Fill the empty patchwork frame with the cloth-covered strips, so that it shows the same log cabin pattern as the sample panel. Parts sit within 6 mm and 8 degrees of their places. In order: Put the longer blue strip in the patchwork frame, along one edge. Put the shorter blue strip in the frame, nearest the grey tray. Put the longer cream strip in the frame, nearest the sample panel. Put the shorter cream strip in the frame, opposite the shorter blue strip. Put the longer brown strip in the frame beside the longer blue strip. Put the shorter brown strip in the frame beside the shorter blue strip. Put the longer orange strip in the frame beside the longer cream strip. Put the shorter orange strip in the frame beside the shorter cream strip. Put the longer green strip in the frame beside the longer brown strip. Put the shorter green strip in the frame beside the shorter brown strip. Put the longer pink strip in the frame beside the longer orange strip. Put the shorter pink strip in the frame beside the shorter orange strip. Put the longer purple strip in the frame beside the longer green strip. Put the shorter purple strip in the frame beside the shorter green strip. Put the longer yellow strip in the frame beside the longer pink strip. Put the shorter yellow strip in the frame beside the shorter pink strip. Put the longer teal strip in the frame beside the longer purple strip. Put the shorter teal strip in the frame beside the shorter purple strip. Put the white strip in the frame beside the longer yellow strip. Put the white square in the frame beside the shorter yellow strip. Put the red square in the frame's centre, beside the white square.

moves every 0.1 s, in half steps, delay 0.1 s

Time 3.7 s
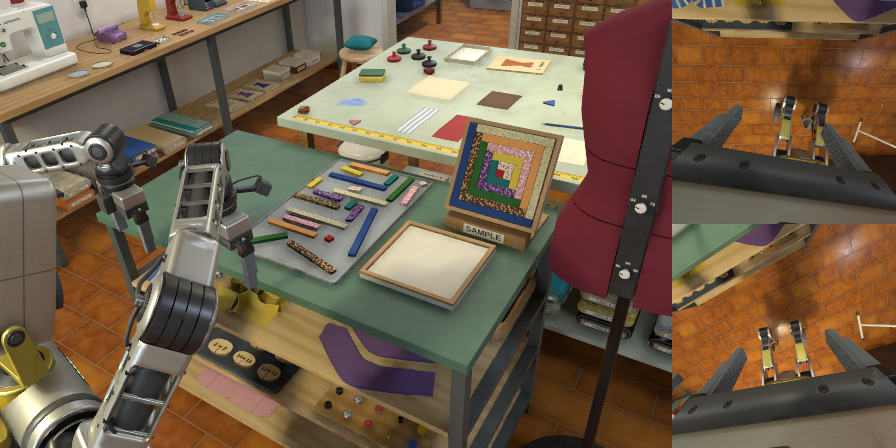C534 R438663458500600500570500428110e440622387 L380673502500600500570500428110e310634506

hold
R500494500 L500494500
R500482500e500482500 L500482500e500482500
R500466500e500464500 L500466500e500464500
R500452500e500454500 L500452500e500454500
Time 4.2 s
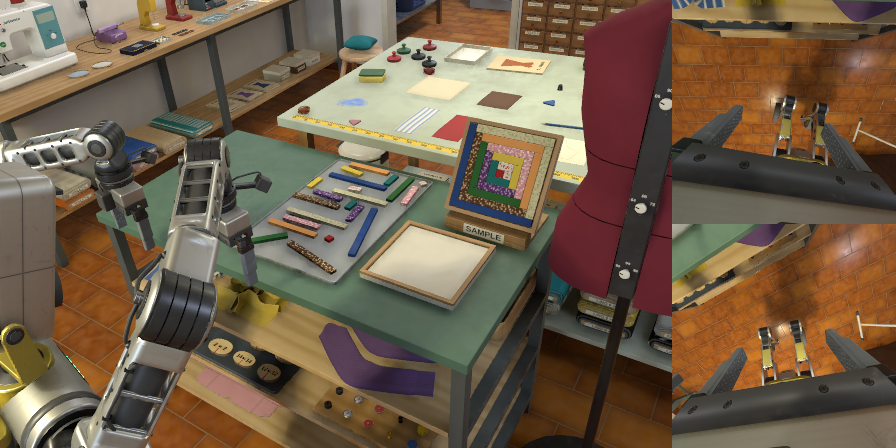C534 R439660458500600500570500428110e440621387 L380670502500600500570500428110e310632506

R500446500e498456502 L500446500e502454498
R500450500e498458502 L500450500e502456498
R500458500e500458500 L500458500e500458500
R500460500e500458500 L500460500e500458500
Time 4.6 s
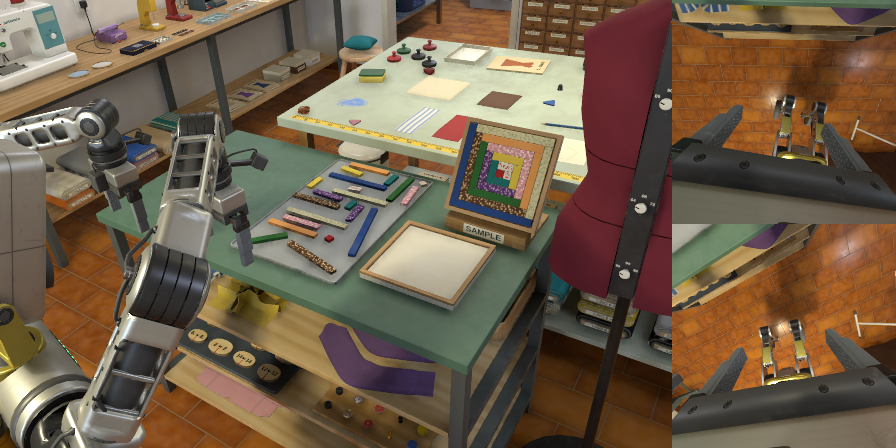C534 R439650458500600500570500428110e440612387 L380660502500600500570500428110e310623506

R500464500e502458498 L500464500e500460502
R500474500e504462498 L500474500e498464504
hold
hold
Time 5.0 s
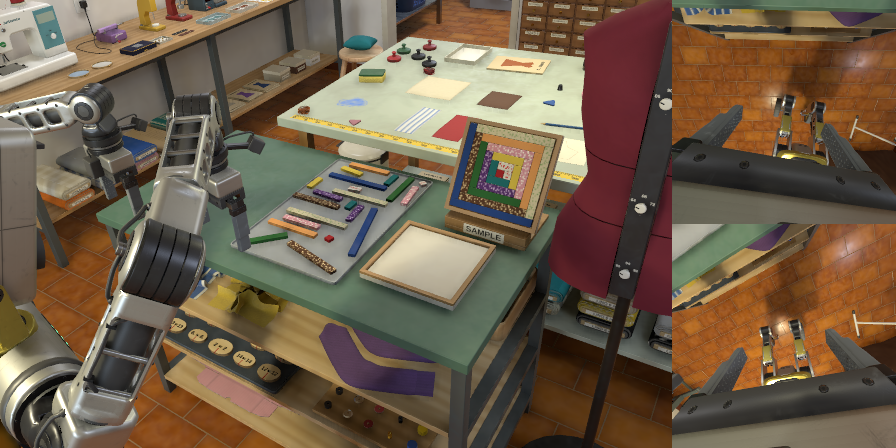C534 R438643458500600500570500428110e440603387 L380653502500600500570500428110e310614506

hold
hold
hold
B501500499
B503500495
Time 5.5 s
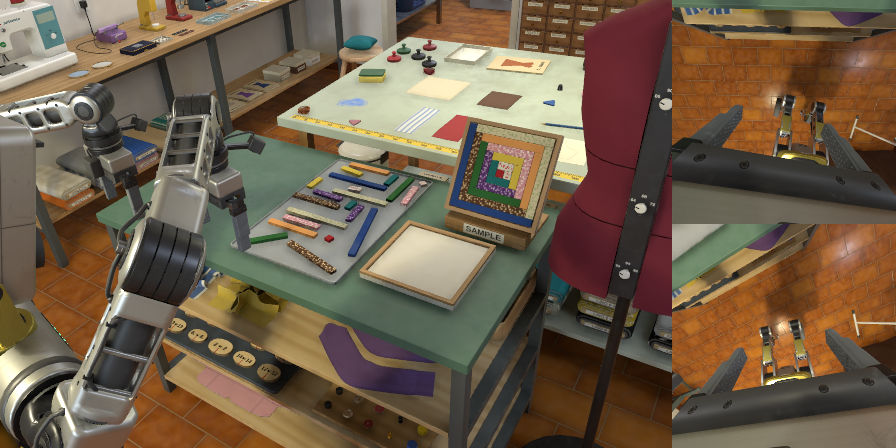C534 R439643458500600500570500428110e440602387 L380653502500600500570500428110e310614506

B508500488
B514500480
B521499472
B526499465
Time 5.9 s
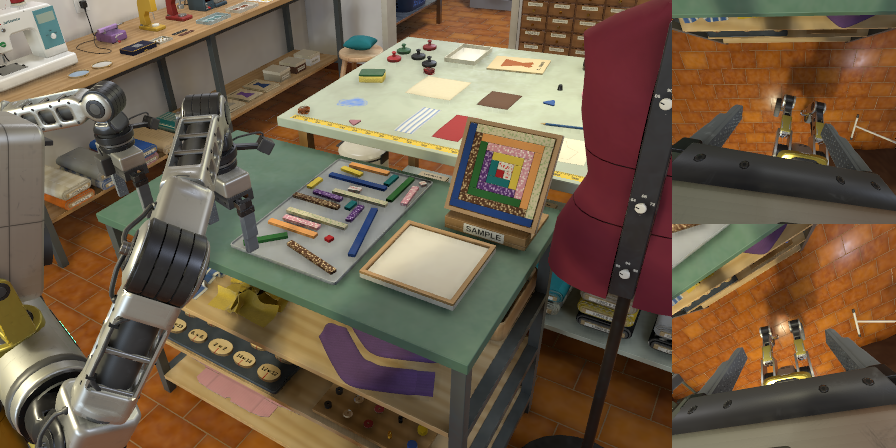C534 R444643457500600500566500425110e442602386 L387653503500600500567500425110e315614510

R502500498 B530499457
L502500500 B535499451
B539498445
B544497439
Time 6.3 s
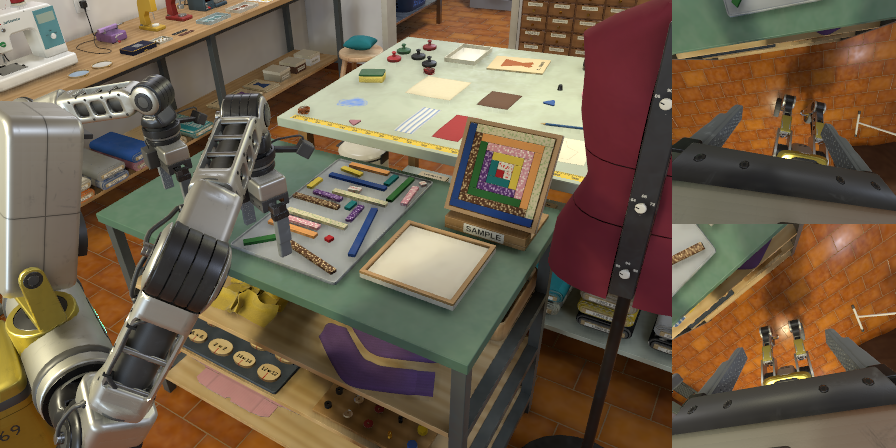C534 R460643453500600500556500417110e448602383 L410653507500600500556500417110e338614522

L502500498 B547497433
L502500498 B550497428
B553496425
B556496422
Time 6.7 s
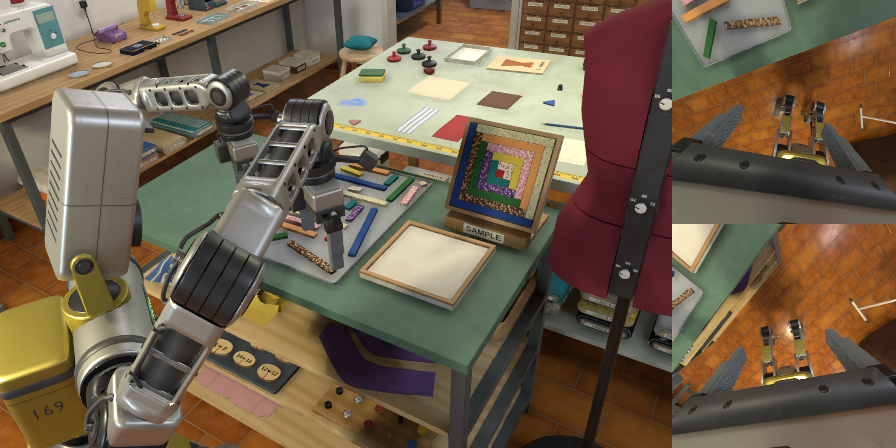C534 R484643443500600500538500408110e458602378 L446653506500600500538500408110e377614535

B558496419
B559496416
R500500498 B560495415
B560495414
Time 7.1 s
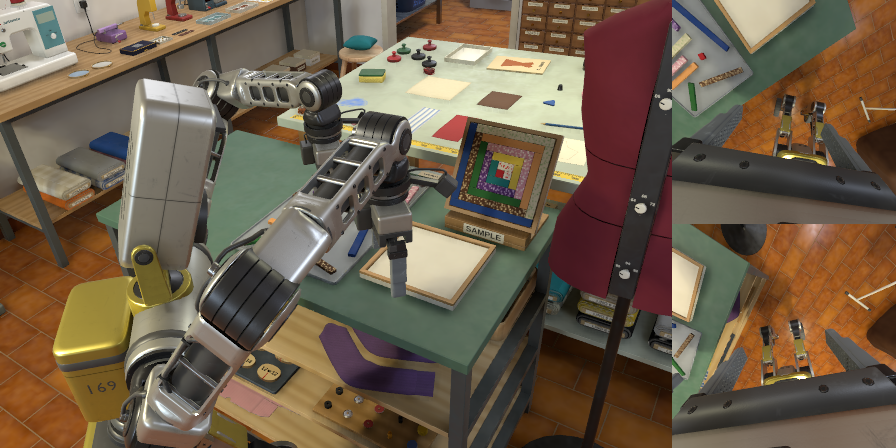C534 R509643425500600500515500401110e468602368 L488653495500600500515500401110e427614540

B560495415
B560495416
B559496418
B557496419
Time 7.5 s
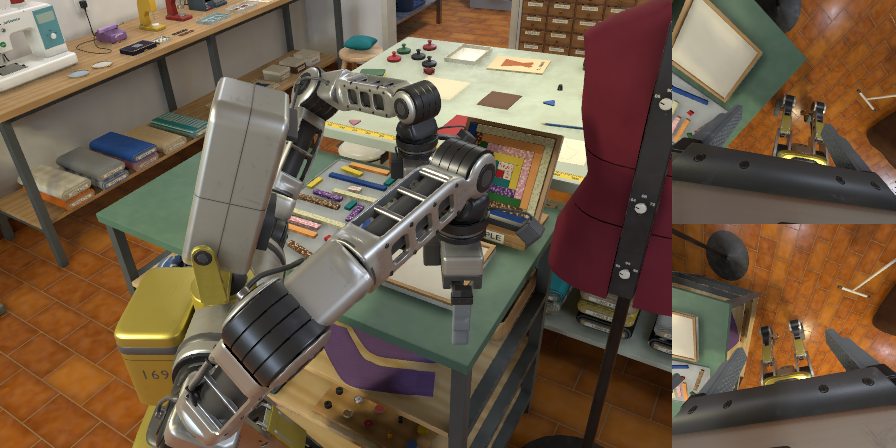C534 R530643401500600500490500401110e476602355 L527653474500600500490500401110e479614532

B554496422
B552496426
B549497431
B545497436
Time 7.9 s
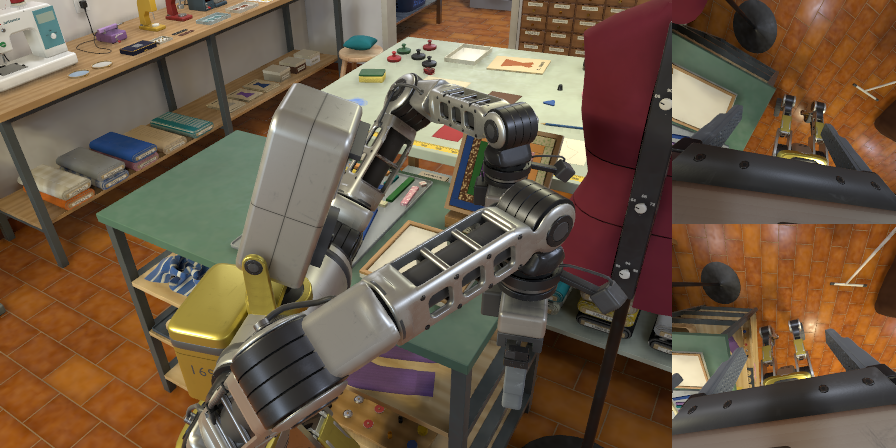C534 R543643375500600500467500405110e480602343 L556653447500600500468500405110e524614514

B541498442
B537498448
R500500502 B533499454
B528499460
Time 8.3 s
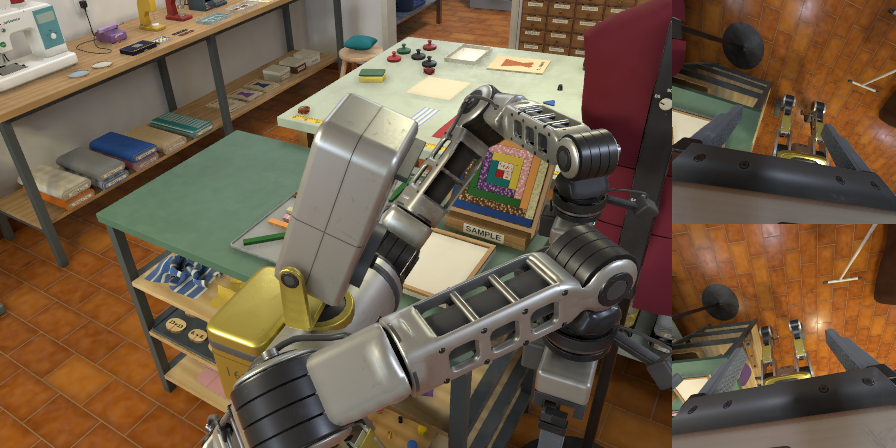C534 R549643354500600500452500412110e481602333 L574653423500600500452500412110e555614494

B523500468
B517500475
B512500483
R500498502 L500500504 B506500491
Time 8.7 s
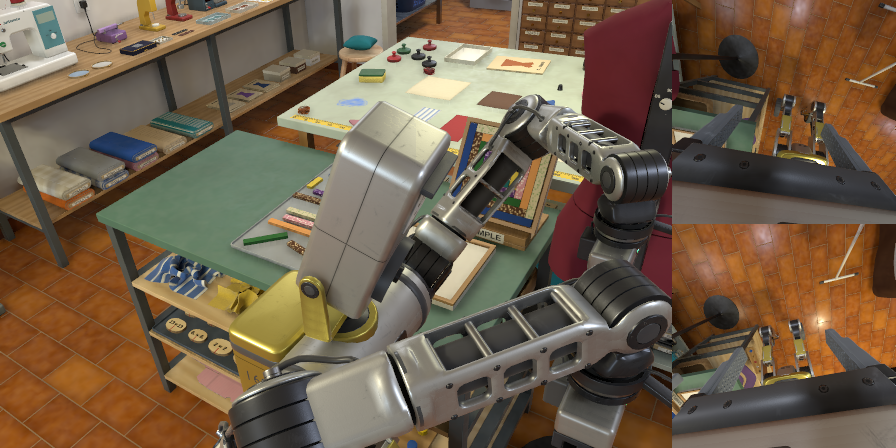C534 R550643343500600500444500417110e481602327 L581653409500600500444500417110e570614480

hold
hold
hold
hold
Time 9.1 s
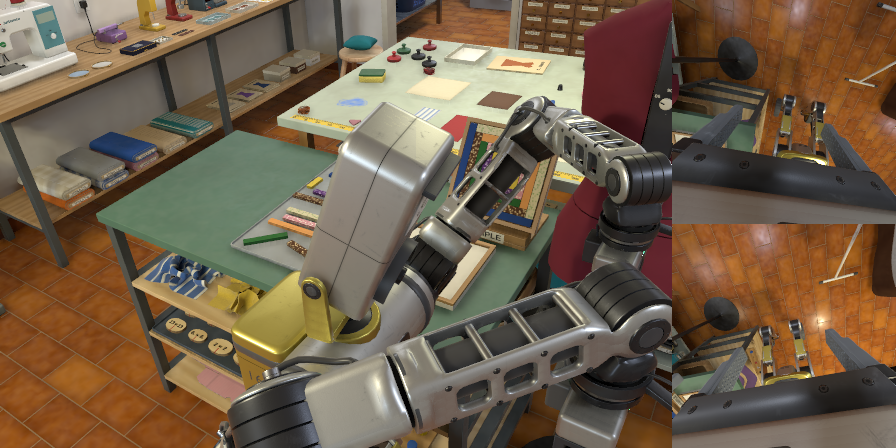C534 R550643342500600500444500417110e481602326 L582653408500600500444500417110e573614478

hold
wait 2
B497500500
B491500500
B485500500
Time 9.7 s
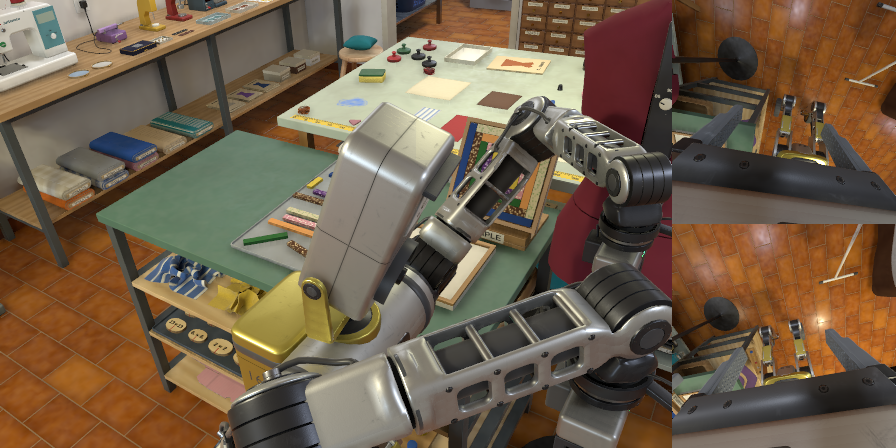C534 R550643342500600500444500417110e481602327 L582653408500600500444500417110e572614478

B479500501
B473500501
B467500501
B461500501
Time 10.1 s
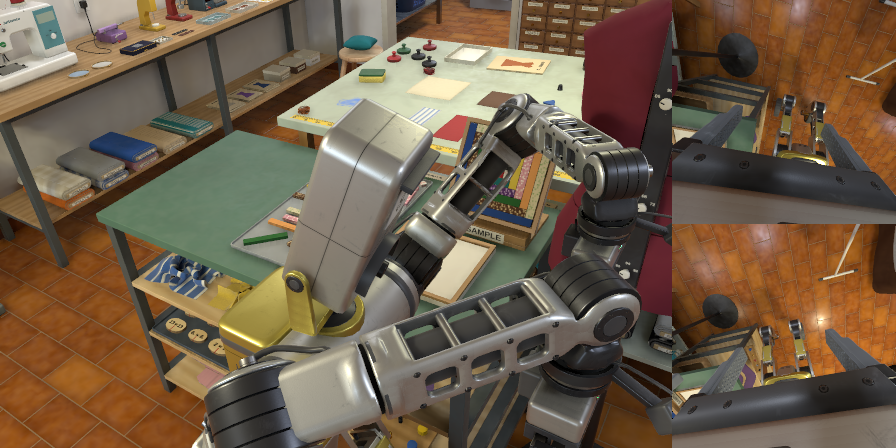C534 R544643347500600500444500417110e474602331 L575653413500600500444500417110e565614483

B456500501
B451500501
B447500501
B442500502
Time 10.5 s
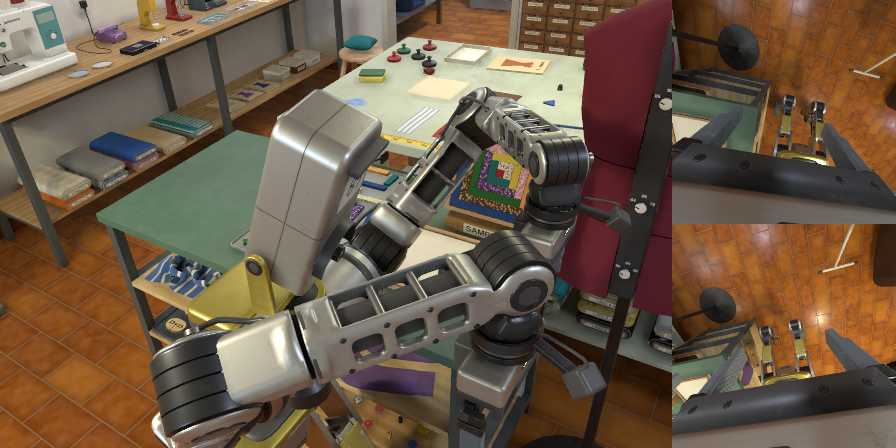C534 R529643358500600500444500417110e460602342 L560653424500600500444500417110e550614494

B439500502
B435500502
B432500502
B430500502
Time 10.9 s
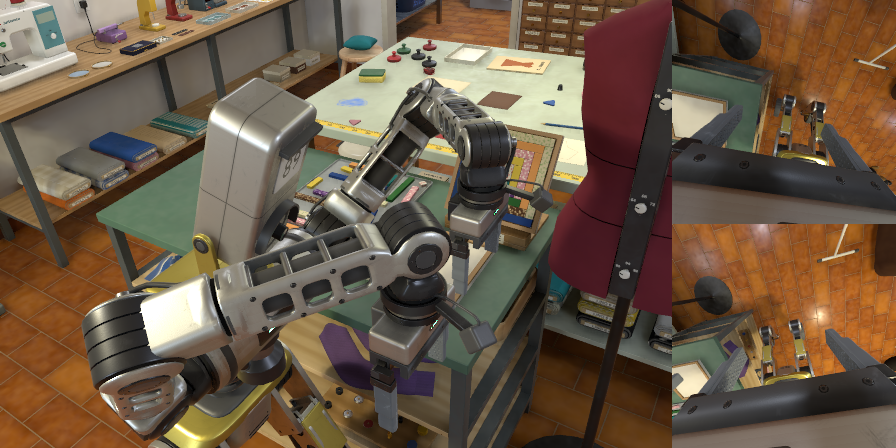C534 R508643372500600500444500417110e439602356 L538653439500600500445500417110e528614509

B428500502
B426499502
B425499502
B425500502
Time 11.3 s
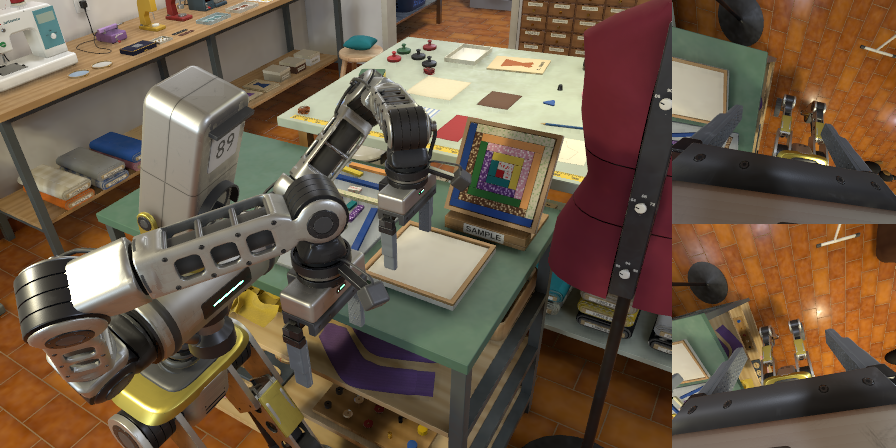C534 R482643390500600500445500417110e413602373 L513653457500600500445500416110e502614526

B425500502
B426500502
B427500502
B429500502
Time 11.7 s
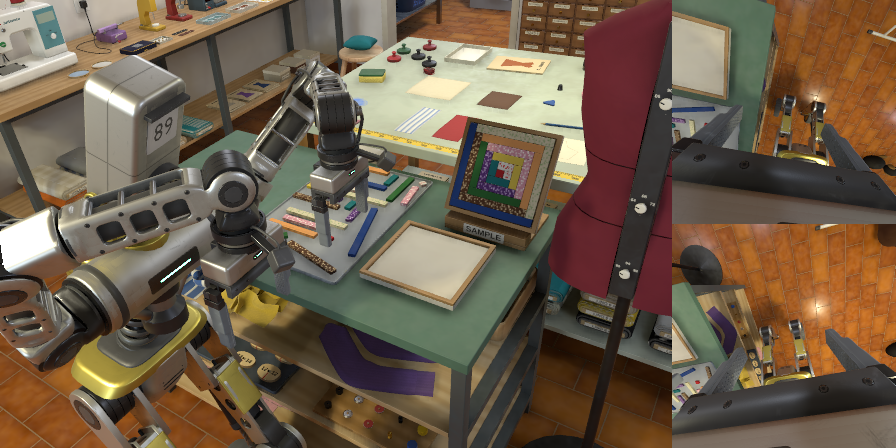C534 R456643408500600500445500416110e387602391 L486653475500600500446500416110e475614544

B431500502
B434500501
B437500501
B440500502
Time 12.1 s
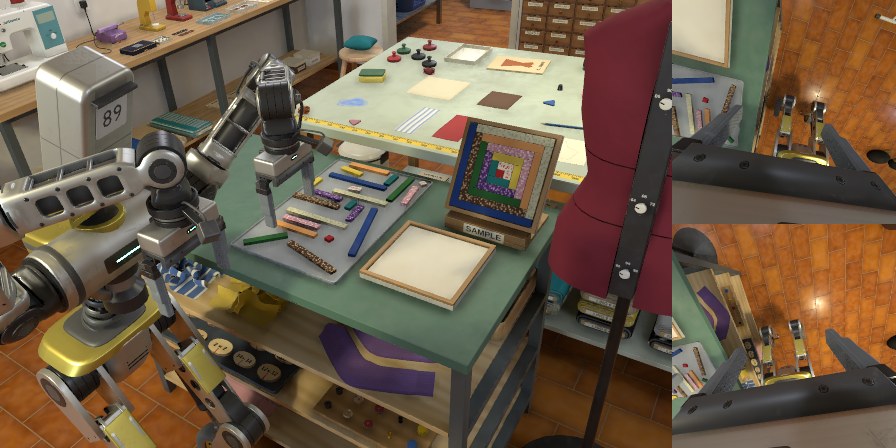C534 R431643424500600500446500416110e363602407 L461653491500600500446500416110e450614561

B444500502
B449500501
B454500501
B459500501
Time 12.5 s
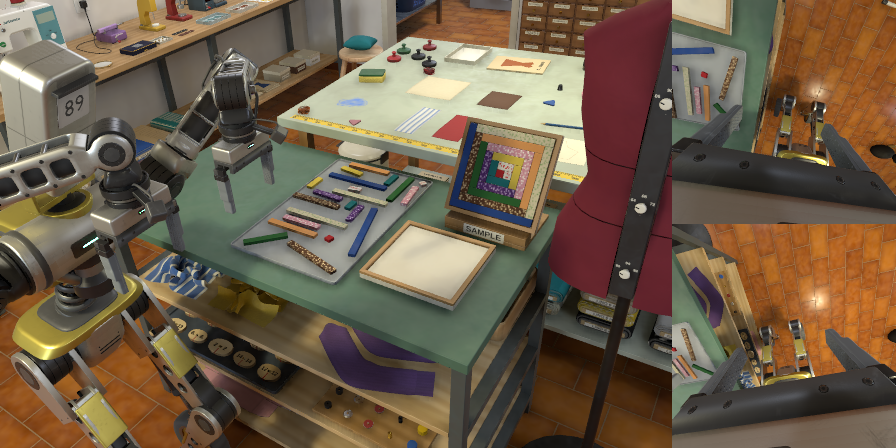C534 R411643438500600500446500416110e343602420 L441653505500600500446500416110e429614574

B464500501
B469500501
B475500501
B482500500
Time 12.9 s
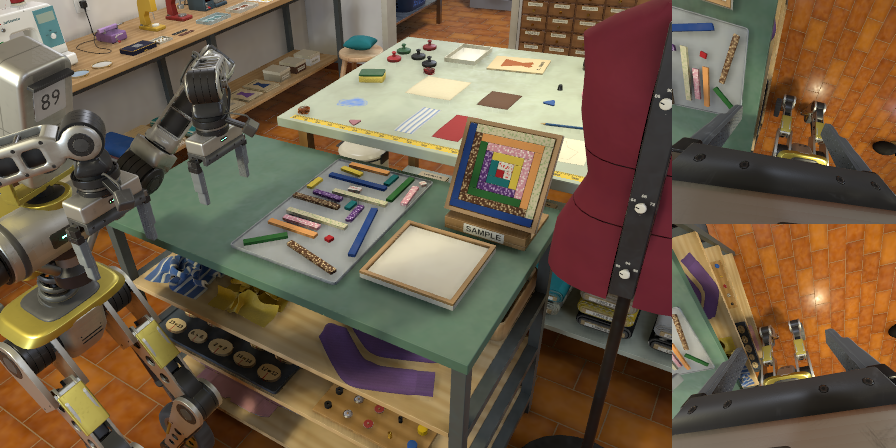C534 R398643447500600500446500416110e330602428 L427653514500600500447500415110e416614583

B488500500
hold
hold
hold
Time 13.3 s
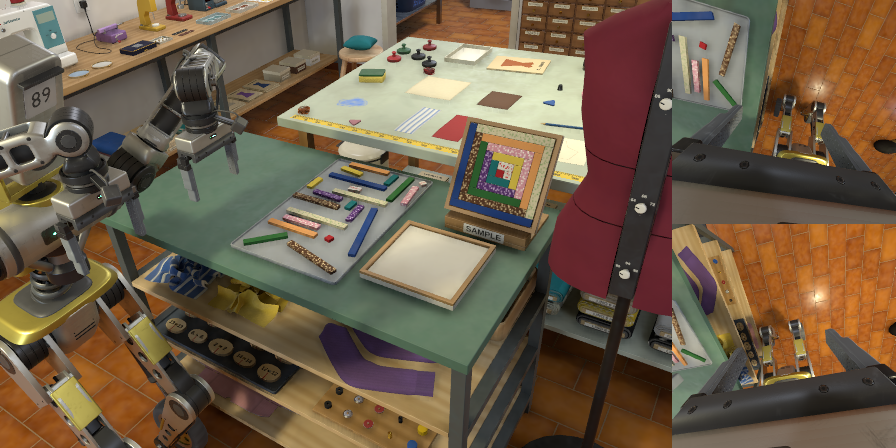C534 R393643450500600500446500416110e325602431 L423653517500600500447500415110e411614586

hold
hold
hold
hold
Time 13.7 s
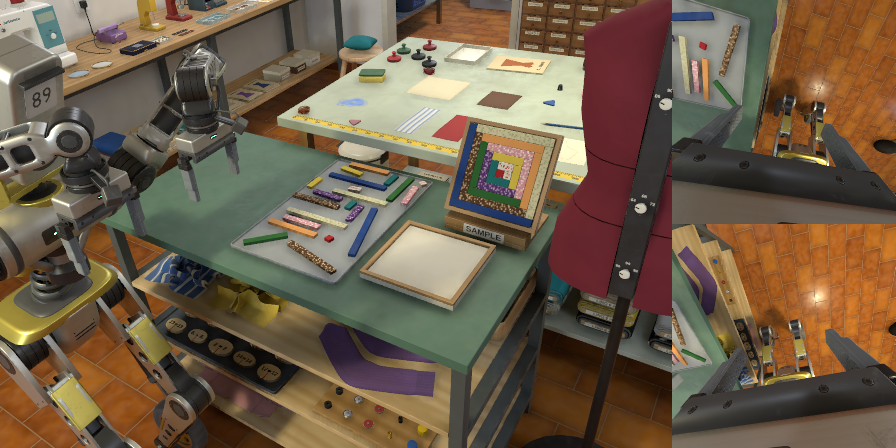C534 R394643450500600500446500416110e325602431 L423653517500600500447500415110e411614586

L506518508500500500460e512518509
L513538521500500500460e523536521
L524564535500500500460
L530582543500500500460
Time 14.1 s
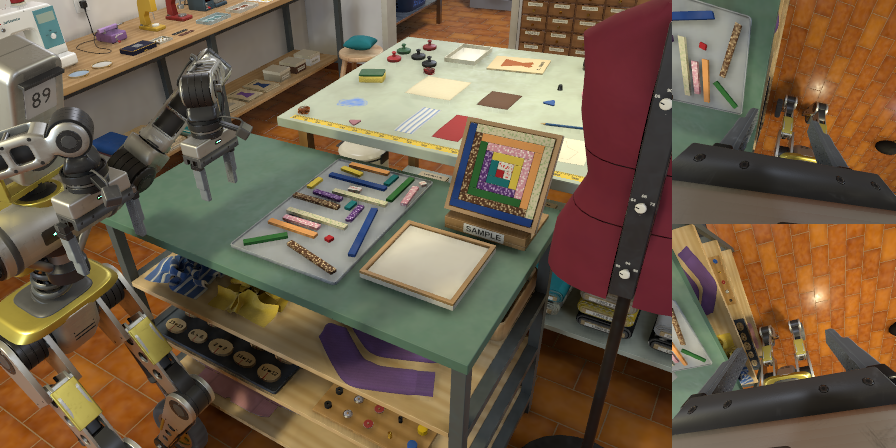C534 R394643450500600500447500416110e325602431 L425659520500600500447500415056e413617588

L532592548
L534594548
L534594548
L534594548
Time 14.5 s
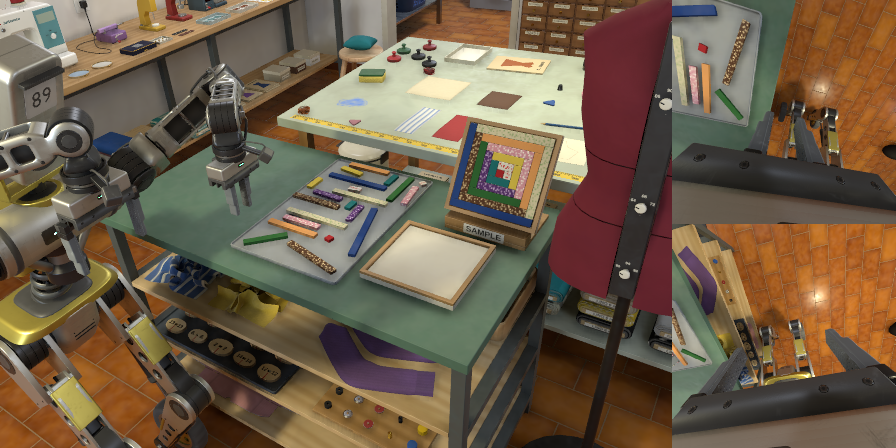C534 R394643450500600500446500416110e325602431 L432678530500600500447500415030e417630598

L534592548500502500500
L534592548e498572536
L534592548e494574536
L532590546e488566534
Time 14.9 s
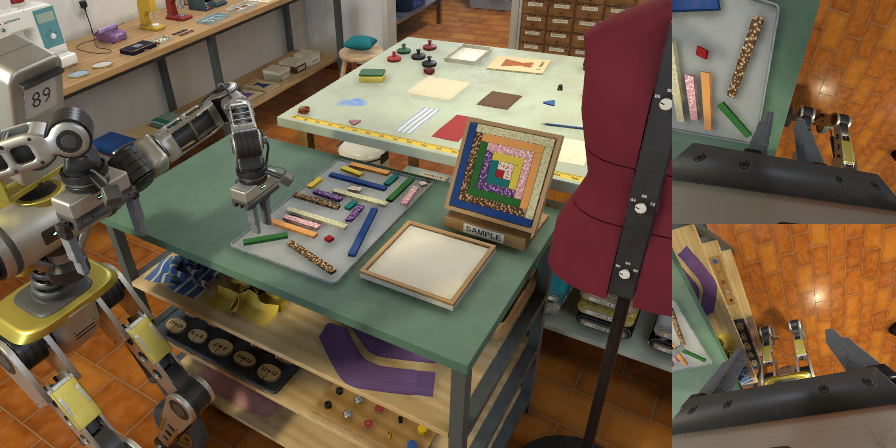C534 R394643450500600500446500416110e325602431 L439698540499600500446499416030e417645607

L526574539
L519556531
L511530517
hold
